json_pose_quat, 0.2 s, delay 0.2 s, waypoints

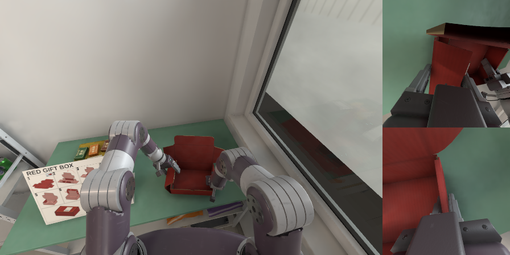R 458 -128 23, 48 -5 -87, -4 -100 4, 15. L 471 115 94, -2 -39 -92, -3 -92 39, 74. Base. Camera 22 1 877, 72 0 -69, 1 -100 0
{"right": {"position": [0.458, -0.128, 0.023], "rotation": [0.023, 0.968, -0.014, 0.251], "gripper": 0.015}, "left": {"position": [0.471, 0.115, 0.094], "rotation": [0.199, 0.980, -0.018, -0.004], "gripper": 0.074}, "base": [0.000, 0.000, 0.000]}

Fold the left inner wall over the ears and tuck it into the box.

{"right": {"position": [0.457, -0.128, 0.018], "rotation": [0.028, 0.967, -0.013, 0.255], "gripper": 0.014}, "left": {"position": [0.469, 0.095, 0.100], "rotation": [0.305, 0.952, -0.021, -0.004], "gripper": 0.094}}
